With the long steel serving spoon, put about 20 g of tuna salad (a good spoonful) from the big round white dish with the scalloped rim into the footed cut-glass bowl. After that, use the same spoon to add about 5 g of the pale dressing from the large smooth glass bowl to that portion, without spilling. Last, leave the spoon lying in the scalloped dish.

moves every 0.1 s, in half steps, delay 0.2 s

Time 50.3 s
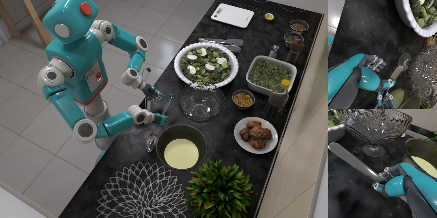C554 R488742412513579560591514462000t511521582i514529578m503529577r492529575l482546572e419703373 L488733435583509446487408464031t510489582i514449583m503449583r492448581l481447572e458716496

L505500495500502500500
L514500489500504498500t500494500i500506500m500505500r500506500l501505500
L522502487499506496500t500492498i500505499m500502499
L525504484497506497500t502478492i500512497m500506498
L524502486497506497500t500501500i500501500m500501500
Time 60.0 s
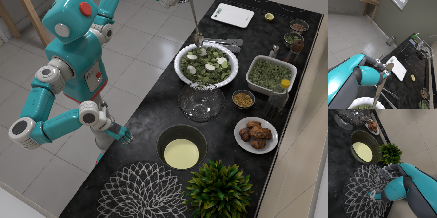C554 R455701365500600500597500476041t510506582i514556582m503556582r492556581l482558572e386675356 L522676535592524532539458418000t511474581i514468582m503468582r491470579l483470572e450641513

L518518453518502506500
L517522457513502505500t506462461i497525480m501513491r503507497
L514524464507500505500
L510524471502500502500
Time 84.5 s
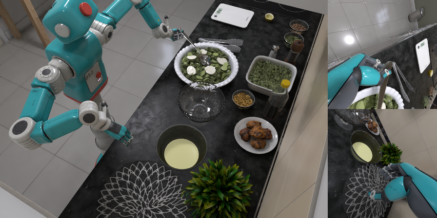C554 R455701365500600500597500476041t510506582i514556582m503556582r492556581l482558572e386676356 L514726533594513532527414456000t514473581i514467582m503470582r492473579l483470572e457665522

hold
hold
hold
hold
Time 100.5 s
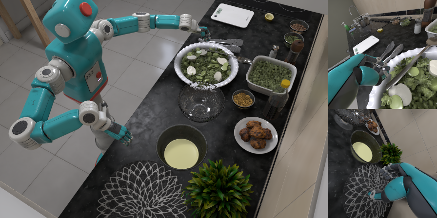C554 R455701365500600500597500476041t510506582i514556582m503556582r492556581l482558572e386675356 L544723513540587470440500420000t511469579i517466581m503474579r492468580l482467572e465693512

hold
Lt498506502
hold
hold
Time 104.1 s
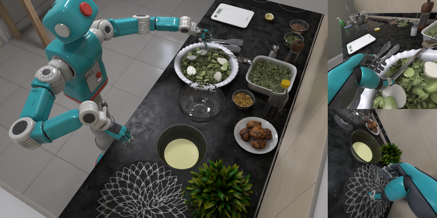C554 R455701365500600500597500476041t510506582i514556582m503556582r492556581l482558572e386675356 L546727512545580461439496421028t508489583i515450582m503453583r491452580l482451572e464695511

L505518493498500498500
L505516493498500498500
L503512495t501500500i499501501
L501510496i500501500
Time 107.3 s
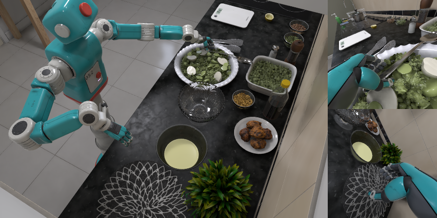C554 R455701365500600500597500476041t510506582i514556582m503556582r492556581l482558572e386675356 L550736510547578459439495421028t510488582i514451583m502451583r492450581l482449572e470699502

hold
Lt500496500m500502500r500500499
Lt500494500m500502501r500501500
Lt500494500m500502501r499502501
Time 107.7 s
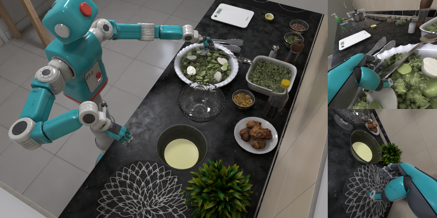C554 R455701365500600500597500476041t510506582i514556582m503556582r492556581l482558572e386675356 L550736510547578459439495421028t510488582i514451583m502451583r492450581l482449572e470699502

Lt500494500m500502501r499502501
Lt501494500m500502501r499502501
Lt501494500m500503501r500503500
Lt501495500m500503500r500503500
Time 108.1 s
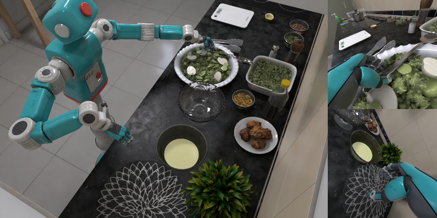C554 R455701365500600500597500476041t510506582i514556582m503556582r492556581l482558572e386675356 L550736510547578459439495421019t510481583i514451583m502453584r491452581l482450572e470699502

Lm500504499r500503500
Lt500496499m500505498r500503500
Lt499498499r500503500
Lt498499499m500505498r500504499
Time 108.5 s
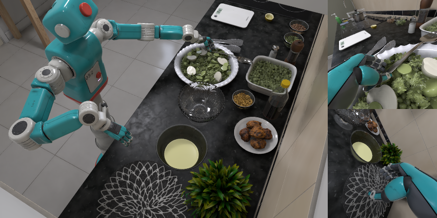C554 R455701365500600500597500476041t510506582i514556582m503556582r492556581l482558572e386675356 L550736510547578459439495421014t511477583i514451583m502456585r491455582l482450572e470699502

Lt497500499r500504499
Lm500502500
Lt498498499r501503500
hold
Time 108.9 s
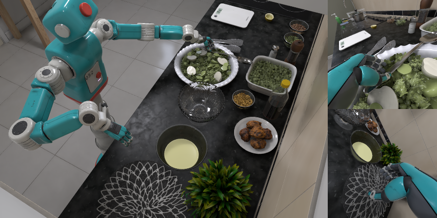C554 R455701365500600500597500476041t510506582i514556582m503556582r492556581l482558572e386675356 L550736510547578459439495421011t510476582i514451583m502459583r491458581l482450572e470699502

hold
hold
hold
hold
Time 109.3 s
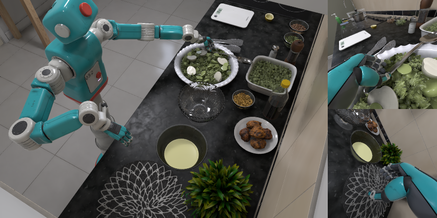C554 R455701365500600500597500476041t510506582i514556582m503556582r492556581l482558572e386675356 L550736510547578459439495421011t510476582i514451583m502459584r492459581l482450572e470699502

hold
hold
hold
hold
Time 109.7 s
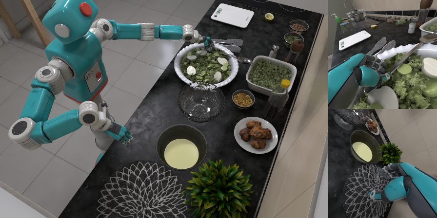C554 R455701365500600500597500476041t510506582i514556582m503556582r492556581l482558572e386675356 L550736510547578459439495421011t510476582i514451583m502459584r492459581l482450572e470699502

hold
hold
hold
hold
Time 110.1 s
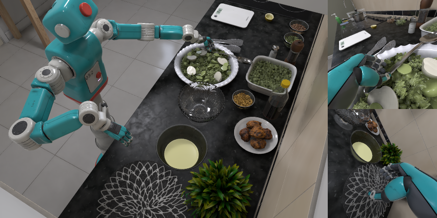C554 R455701365500600500597500476041t510506582i514556582m503556582r492556581l482558572e386675356 L550736510547578459439495421011t510476582i514451583m502459584r492459581l482450572e470699502

hold
hold
hold
hold
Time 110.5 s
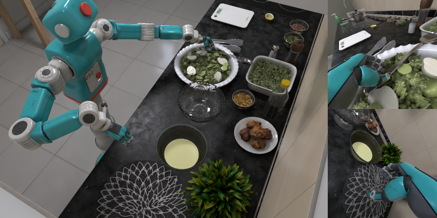C554 R455701365500600500597500476041t510506582i514556582m503556582r492556581l482558572e386675356 L550736510547578459439495421011t510476582i514451583m502459584r492459581l482450572e470699502

hold
hold
hold
hold
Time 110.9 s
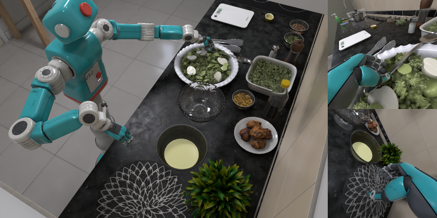C554 R455701365500600500597500476041t510506582i514556582m503556582r492556581l482558572e386675356 L550736510547578459439495421011t510476582i514451583m502459584r492459581l482450572e470699502

hold
Lt499502500i500504500m500498499r500499499l499504500
L494498501t500510500i500503500m500493499r500494498l500503500
Lt500512500m500492499r500493498l500503500
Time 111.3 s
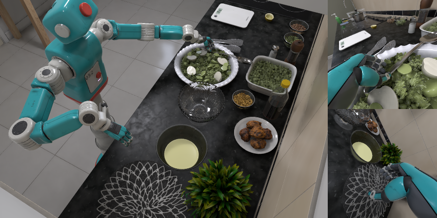C554 R455701365500600500597500476041t510506582i514556582m503556582r492556581l482558572e386675356 L550736510547578459439495421011t510476582i514451583m502459584r492459581l482450572e470699502

Lm500496500r500495500
Lt500502500r500499501
Lt500498500m500501500l500499500
Lr500501500
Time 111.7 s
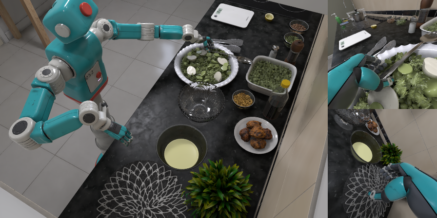C554 R455701365500600500597500476041t510506582i514556582m503556582r492556581l482558572e386675356 L550736510547578459439495421024t510487582i514453583m502453583r492453580l482453572e469699502

L496498499
L496502499
hold
L496504499l499500500
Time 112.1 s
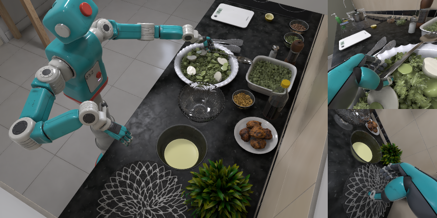C554 R455701365500600500597500476041t510506582i514556582m503556582r492556581l482558572e386675356 L550737510547578459439495421021t510484582i514453583m502453582r492454580l483452572e469699502

L496502499l498500500
hold
hold
Ll497499500
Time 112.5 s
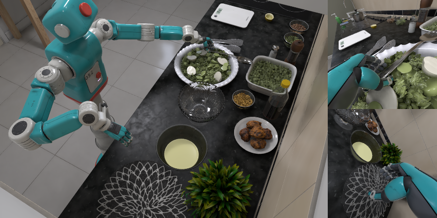C554 R455701365500600500597500476041t510506582i514556582m503556582r492556581l482558572e386675356 L550737509547578459439495421021t510484582i514453583m502453582r492454580l483453572e470699501

Lr500499500
hold
Lr500501500l497500500
Lt500496501m500502501r499502501
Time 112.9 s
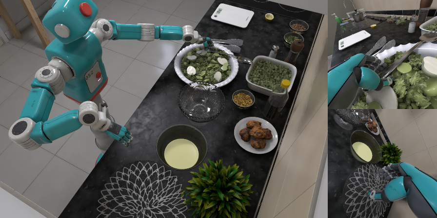C554 R455701365500600500597500476041t510506582i514556582m503556582r492556581l482558572e386675356 L550737509547578459439495421021t510484582i514453583m502453582r492454580l483453572e470699502

hold
Lt500495500m500502500r499502501
Lt501494500m500502501r500502500
Lm500502501r500503500
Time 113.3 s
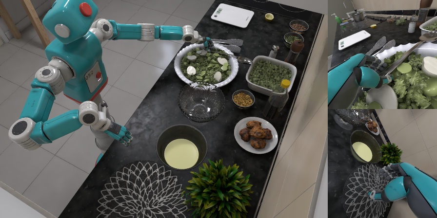C554 R455701365500600500597500476041t510506582i514556582m503556582r492556581l482558572e386675356 L550737509547578459439495421017t510481583i514453583m502455583r491455581l483454572e470699502

Lt500495499
Lt500495499r500503500
Lt499495499m500503500r501503500
Lt499495499r501504499
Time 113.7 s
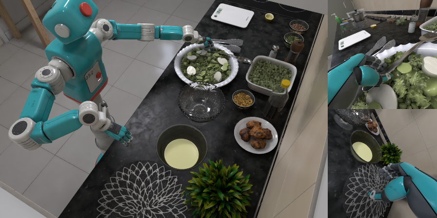C554 R455701365500600500597500476041t510506582i514556582m503556582r492556581l482558572e386675356 L550737510547578459439495421014t511478583i514453583m502455585r491457582l483454572e470699502

Lt499497499
Lt498498499r500505499
Lt498499499r500505499l497500500
hold
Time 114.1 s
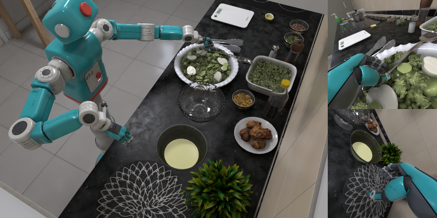C554 R455701365500600500597500476041t510506582i514556582m503556582r492556581l482558572e386675356 L550737510547578459439495421013t510477583i514453583m502455585r491459581l483454572e470699502

hold
hold
hold
hold
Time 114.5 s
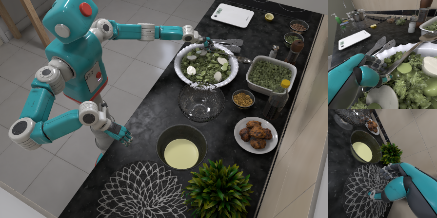C554 R455701365500600500597500476041t510506582i514556582m503556582r492556581l482558572e386675356 L550737510547578459439495421014t509479583i514453583m502456585r491461581l483455572e470699502

hold
hold
hold
hold
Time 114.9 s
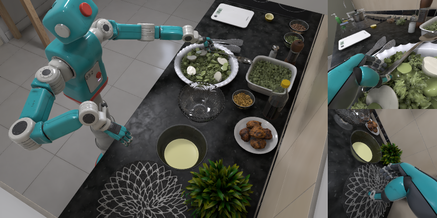C554 R455701365500600500597500476041t510506582i514556582m503556582r492556581l482558572e386675356 L550737510547578459439495421014t509479583i514453583m502456585r491461581l483455572e470699502

hold
hold
hold
hold
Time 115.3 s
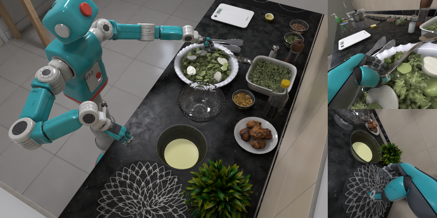C554 R455701365500600500597500476041t510506582i514556582m503556582r492556581l482558572e386675356 L550737510547578459439495421014t509479583i514453583m502456585r491461581l483455572e470699502

hold
hold
hold
hold
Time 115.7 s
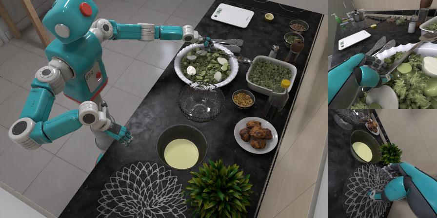C554 R455701365500600500597500476041t510506582i514556582m503556582r492556581l482558572e386675356 L550737510547578459439495421014t509479583i514453583m502456585r491461581l483455572e470699502

hold
hold
hold
hold
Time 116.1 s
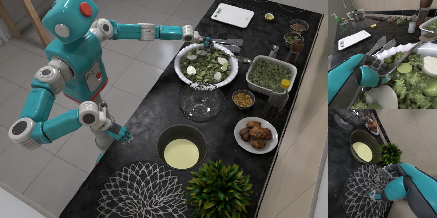C554 R455701365500600500597500476041t510506582i514556582m503556582r492556581l482558572e386675356 L550737510547578459439495421014t509479583i514453583m502456585r491461581l483455572e470699502

hold
hold
hold
hold
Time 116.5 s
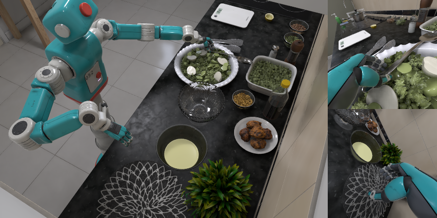C554 R455701365500600500597500476041t510506582i514556582m503556582r492556581l482558572e386675356 L550737510547578459439495421014t509479583i514453583m502456585r491461581l483455572e470699502

hold
hold
hold
hold
